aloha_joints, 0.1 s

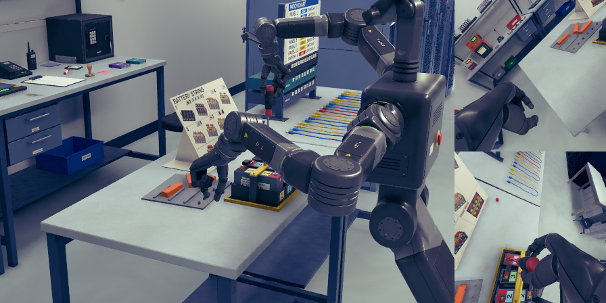R joints 128 37 -125 80 110 -102 145, 495 -295 307, 12 29 -95, -37 -88 -31, 31, tips 15 24 124, 24 70 125, 6 70 125, -10 42 56, -22 41 51. L joints 134 96 -127 128 75 -65 26, 367 372 201, 0 0 -100, -99 17 0, 6, tips 16 -32 124, 16 -62 126, 6 -43 74, -10 -40 66, -22 -39 59. Torso joints 375. Base. Camera -306 1658 792, 42 -85 -31, -90 -44 0
[2.342, 1.681, -2.214, 2.235, 1.317, -1.126, 0.457, 0.06, 0.016, -0.032, 0.124, 0.016, -0.062, 0.126, 0.006, -0.043, 0.074, -0.010, -0.040, 0.066, -0.022, -0.039, 0.059, 2.235, 0.644, -2.179, 1.399, 1.923, -1.780, 2.529, 0.32, 0.015, 0.024, 0.124, 0.024, 0.070, 0.125, 0.006, 0.070, 0.125, -0.010, 0.042, 0.056, -0.022, 0.041, 0.051, 0.375, 0.000, 0.000, 0.000]

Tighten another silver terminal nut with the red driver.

[2.343, 1.681, -2.212, 2.235, 1.318, -1.128, 0.457, 0.06, 0.015, -0.032, 0.124, 0.016, -0.062, 0.126, 0.006, -0.043, 0.074, -0.010, -0.040, 0.066, -0.021, -0.039, 0.059, 2.247, 0.713, -2.140, 1.496, 1.780, -1.684, 2.066, 0.39, 0.015, 0.021, 0.124, 0.024, 0.073, 0.125, 0.006, 0.074, 0.125, -0.010, 0.042, 0.056, -0.021, 0.041, 0.051, 0.374, 0.000, 0.000, 0.000]
